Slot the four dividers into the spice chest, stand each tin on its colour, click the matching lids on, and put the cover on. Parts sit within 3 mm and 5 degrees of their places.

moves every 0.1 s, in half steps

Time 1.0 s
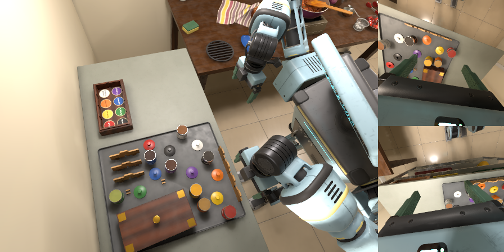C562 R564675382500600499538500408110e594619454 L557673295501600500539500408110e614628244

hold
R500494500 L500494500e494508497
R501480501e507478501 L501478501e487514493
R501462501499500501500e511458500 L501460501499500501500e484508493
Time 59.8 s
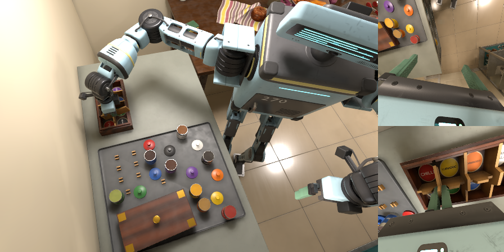C562 R432724377504600500472501596006e475654437 L599652276500600501599500485110e668623298

R500518500
R501520501
hold
R501520501501500499500
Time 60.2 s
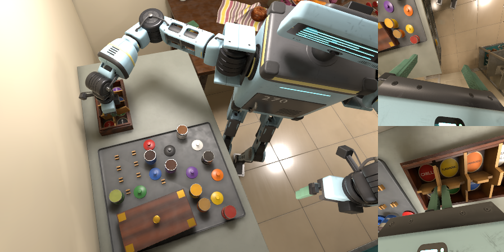C562 R432724377503600500472501596006e475654437 L599652276500600501599500485110e668623298

hold
R501514501
R500488500
R500454500e503498506
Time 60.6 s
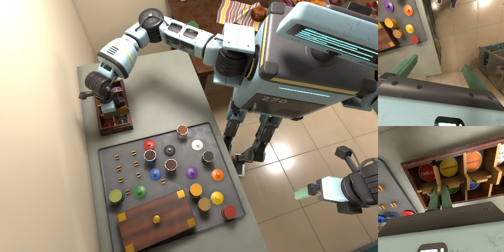C562 R432722377503600501472500596006e475653437 L599652276500600501599500485110e668623297

R500426500e503500506
R501426501
R501454501
hold
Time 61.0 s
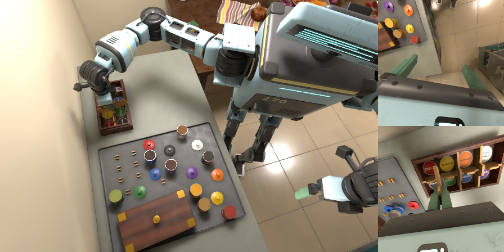C562 R432709377503600500472501596006e476653439 L599651276500600501599500485110e668623297

hold
hold
hold
R496512499497500509500
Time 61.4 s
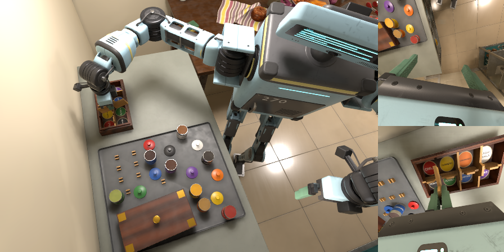C562 R432710377503600500472501596006e476653438 L599652276500600501599500485110e668623297

R494524497494498519500
R494530497492498523500
R496528499494500521500
R496526499496500513500
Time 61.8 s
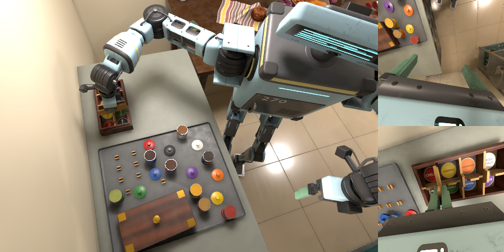C562 R431716376488599496472500596006e479653443 L599652276500600501599500485110e668623297

R499524499
R500522500
R500520500e500508500
hold
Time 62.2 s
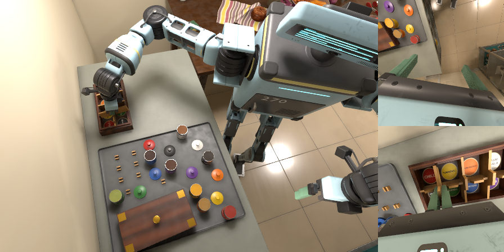C562 R430720376487599496472501596006e479654443 L599651276500600501599500485110e668623298

R500504500
hold
R500500500
R500500500
R500508500
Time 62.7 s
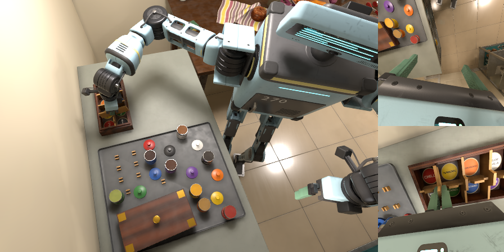C562 R430721376487599496472501596006e479654443 L599652276500600501599500485110e668623298

R500518500
R500524500
R501526501
R501528501
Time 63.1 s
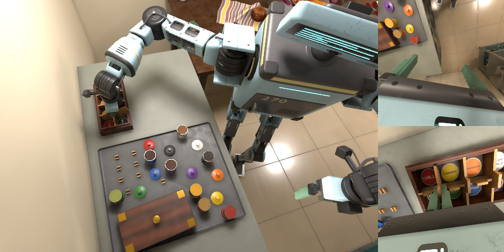C562 R430724376487599495472501596006e478654442 L599652276500600501599500485110e668623298

R501534501
R501540501
R501544501
hold
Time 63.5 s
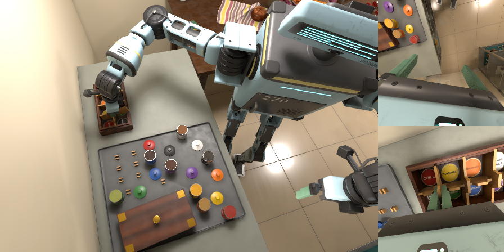C562 R430724376486599495472501596006e478654442 L600652276500600501599500485110e668623298

hold
hold
hold
R501526501e503510503
R501510501
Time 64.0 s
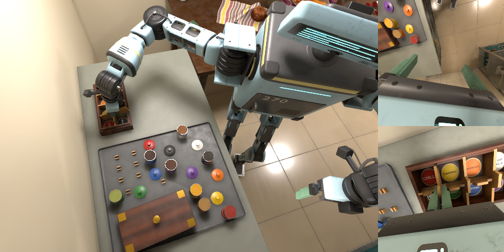C562 R430724376486599495472501596006e478655442 L599652276500600501599500485110e668623297

R503506500
hold
R503506500
R501506501
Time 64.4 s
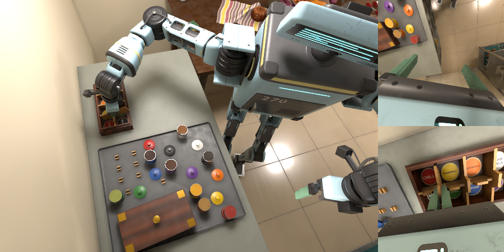C562 R431724376487599495472501596006e479655442 L599651276500600501599500485110e668623298

R499506501
hold
R499506499
hold
hold
R500506500
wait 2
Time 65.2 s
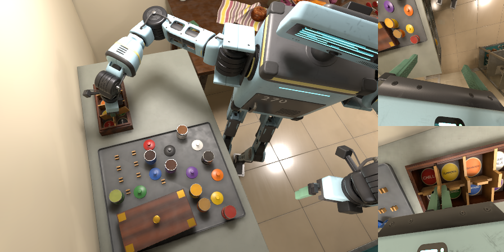C562 R430724376487599495472501596006e478655442 L599652276500600501599500485110e668623298

R500514500
R500522500
R500532500
R500542500
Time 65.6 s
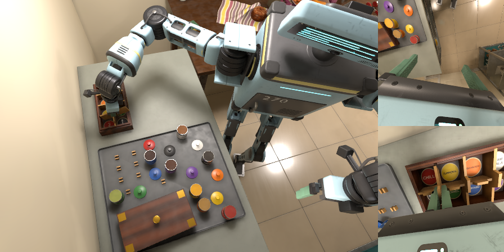C562 R431724376486599495472501596006e478654442 L599651276500600501599500485110e668623298

R500544500
hold
hold
hold
R500512500e501504501
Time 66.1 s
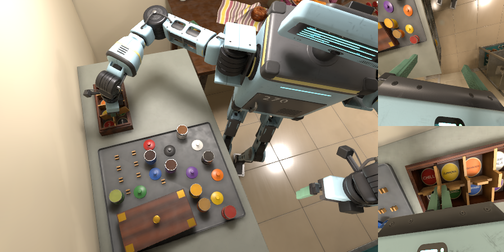C562 R431724376486599495472501596006e478654442 L600652276500600501599500485110e668623298

R500478500e506502508
R499446499e504498507
R501426499e503492506
R503450500
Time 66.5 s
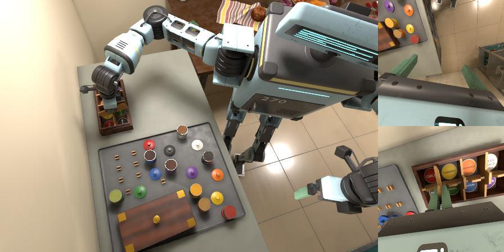C562 R430715376487599495472501596006e479654443 L599651276500600500599500485110e668623298

hold
R497500500
hold
hold
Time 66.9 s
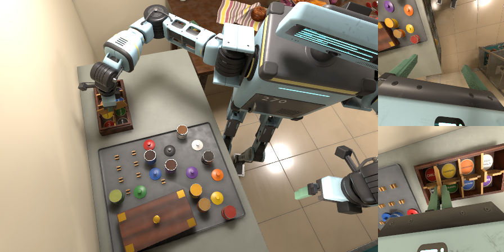C562 R430712376487599495472501596006e479653443 L598651276500600501599500485110e668623298

hold
R497508500498500511500
R494514500494500521500
R494516500492500526500
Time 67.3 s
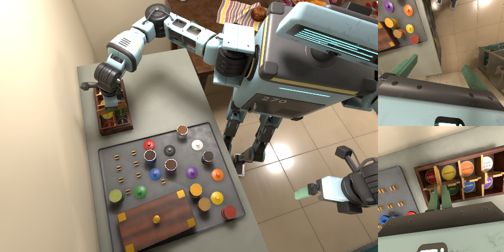C562 R430714376479598494472500596006e481654446 L599652276500600501599500485110e668623298

R493514499491500527500
R494514497492500526500
R496516499492500523500e518514519
R499518499495500514500
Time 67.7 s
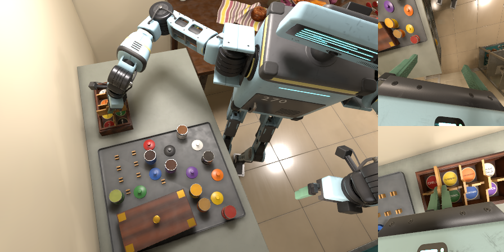C562 R429717376461591488472500596006e485655450 L599652276500600501599500485110e668623298

R500518500
R500520500
R500520500
R501516501
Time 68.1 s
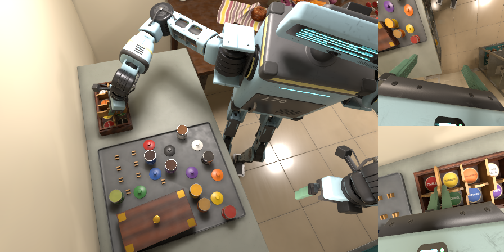C562 R428721376459590487472501596006e485656450 L599652276500600501599500485110e668623298

hold
hold
hold
R501508499
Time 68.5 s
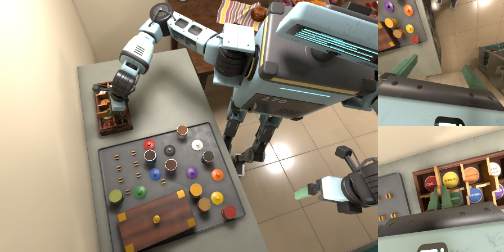C562 R428722376459590487472501596006e485656450 L599652276500600501599500485110e668623298

R501518499
R503524500
R503530500
R501540501
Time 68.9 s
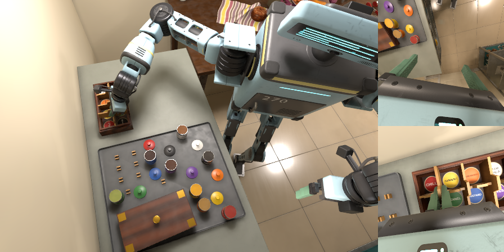C562 R428723376457590487472501596006e484656450 L599651277500600501599500485110e668623298

R501550501e497514494
R501556501
R501560501
R491508497500500500500 L489502498
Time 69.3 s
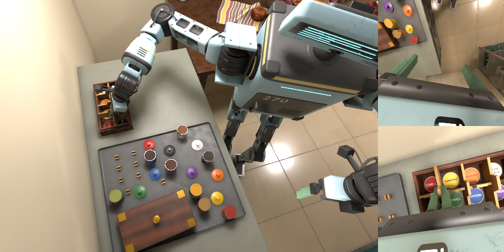C562 R428723376455588487472500596006e485657450 L600652277500600501599500485110e668623298

hold
hold
hold
L499500499
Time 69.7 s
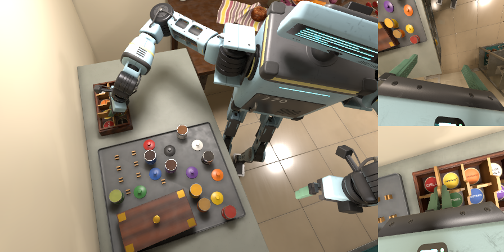C562 R428723376456589487472500596006e485657450 L599652276500600501599500485110e668623297

hold
R496504499
hold
R497502500
R499500501
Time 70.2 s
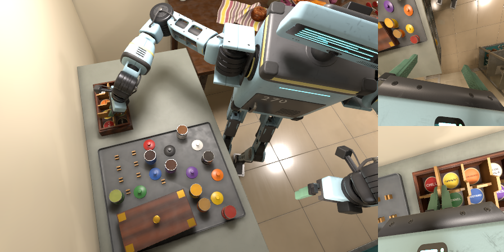C562 R428723376456589487472501596006e485656450 L599652276500600501599500485110e668623298

R499494501
R500464500e503498503
R500436500500500500500e506492508
R501452501501500496500e502490504
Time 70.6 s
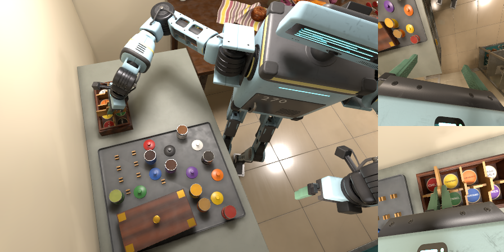C562 R428716376456589486472501596006e486656452 L599652276500600501599500485110e668623298

R504484501503500491500e496494496
hold
hold
hold
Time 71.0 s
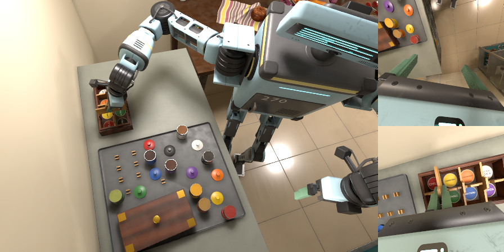C562 R428714376459590487472501596006e485655451 L599652276500600501599500485110e668623298

R500500500
R501500496
R509498476
R518494451
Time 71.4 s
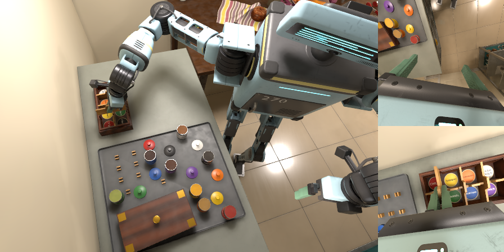C562 R429713374459590487472501596006e484655450 L599652276500600501599500485110e668623298

R527494427
R533498415500498500500e460504443
R535506410
R534518411
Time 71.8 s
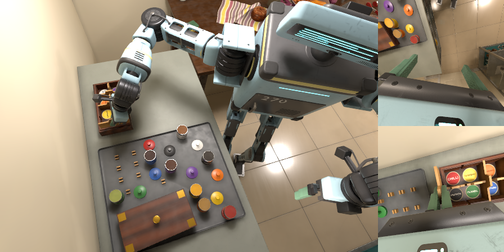C562 R435713356459590487471501596006e476654438 L599652276500600501599500485110e668623297

R534536417500498500500
R530550424
R528552433
R524544440
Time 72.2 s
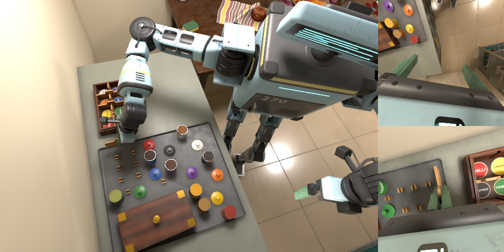C562 R441721341459590487470500596006e468652421 L599652276500600501599500485110e668623298

R520528450
R516516463
R509506478
hold
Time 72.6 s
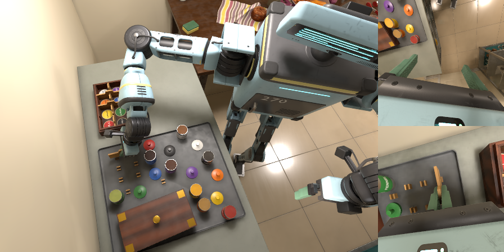C562 R445727331459590487470500596006e466652411 L599652276500600501599500485110e668623298

hold
hold
R500506500501500501500
R501514501
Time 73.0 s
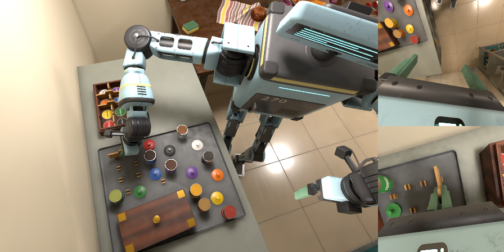C562 R445727331459590487470500596006e465652411 L599652276500600501599500485110e668623298

R501518501
R500516500
R500514500
R500512500
